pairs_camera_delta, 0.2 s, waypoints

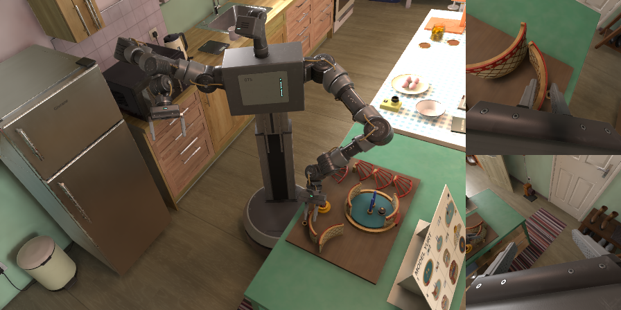R -256 -78 1420, 17 98 -10, -96 14 -23, 110. L 343 279 1574, -8 98 18, -93 -14 34, 28. Base. Camera 1437, -15 -70 -70

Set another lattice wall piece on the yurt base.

R: position x=+0 y=+0 z=+0 | L: position x=+0 y=+3 z=+1 rotation rx=+0.0 ry=+0.0 rz=+0.1 | base forward=+0 left=+0 turn_left=+0.0
